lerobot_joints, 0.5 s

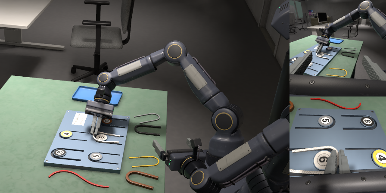R joints 35 43 21 73 20 62 66, 583 -265 42, 24 73 -63, 97 -20 14, 5. L joints 7 4 -5 131 74 73 38, 349 69 217, 21 -98 -7, -97 -20 -10, 110. Torso joints 386. Camera 659 1161 989, -16 -86 -48, -99 14 8
{"right_j1.pos": 35.2, "right_j2.pos": 43.3, "right_j3.pos": 21.0, "right_j4.pos": 73.4, "right_j5.pos": 19.8, "right_j6.pos": 62.5, "right_j7.pos": 66.0, "right_grip.pos": 4, "left_j1.pos": 6.9, "left_j2.pos": 4.1, "left_j3.pos": -4.7, "left_j4.pos": 130.8, "left_j5.pos": 74.1, "left_j6.pos": 72.7, "left_j7.pos": 37.6, "left_grip.pos": 100, "t1.pos": 386.4}

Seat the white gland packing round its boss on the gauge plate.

{"right_j1.pos": 35.5, "right_j2.pos": 43.1, "right_j3.pos": 21.1, "right_j4.pos": 74.4, "right_j5.pos": 20.0, "right_j6.pos": 61.8, "right_j7.pos": 65.5, "right_grip.pos": 18, "left_j1.pos": 7.0, "left_j2.pos": 4.2, "left_j3.pos": -4.7, "left_j4.pos": 130.8, "left_j5.pos": 74.1, "left_j6.pos": 72.7, "left_j7.pos": 37.5, "left_grip.pos": 100, "t1.pos": 386.4}
